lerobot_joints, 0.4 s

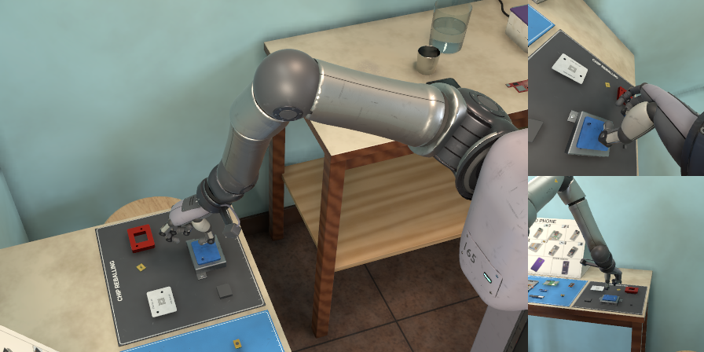R joints 119 7 -29 110 -32 32 43, 454 -366 50, -1 0 -100, 91 -40 -1, 21, tips 14 15 91, 14 61 92, 5 37 63, -8 34 55. Torso joints 790. Base. Camera 577 440 1009, -23 -68 -70, -95 32 -1
{"j1.pos": 118.6, "j2.pos": 7.4, "j3.pos": -29.4, "j4.pos": 110.4, "j5.pos": -31.6, "j6.pos": 31.8, "j7.pos": 43.2, "grip.pos": 26, "thumb_x.pos": 13.8, "thumb_y.pos": 15.4, "thumb_z.pos": 91.0, "index_x.pos": 14.0, "index_y.pos": 61.2, "index_z.pos": 91.8, "middle_x.pos": 5.2, "middle_y.pos": 36.9, "middle_z.pos": 62.6, "ring_x.pos": -8.3, "ring_y.pos": 33.8, "ring_z.pos": 55.2, "t1.pos": 789.5, "forward.pos": 0.0, "left.pos": 0.0, "turn_left.pos": 0.0}

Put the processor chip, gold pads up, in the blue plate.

{"j1.pos": 115.6, "j2.pos": -0.4, "j3.pos": -28.6, "j4.pos": 105.6, "j5.pos": -12.7, "j6.pos": 18.8, "j7.pos": 50.7, "grip.pos": 10, "thumb_x.pos": 14.2, "thumb_y.pos": 25.1, "thumb_z.pos": 88.6, "index_x.pos": 16.2, "index_y.pos": 48.1, "index_z.pos": 87.7, "middle_x.pos": 5.2, "middle_y.pos": 36.8, "middle_z.pos": 60.6, "ring_x.pos": -8.3, "ring_y.pos": 33.8, "ring_z.pos": 54.8, "t1.pos": 789.5, "forward.pos": -0.1, "left.pos": 0.1, "turn_left.pos": 0.0}
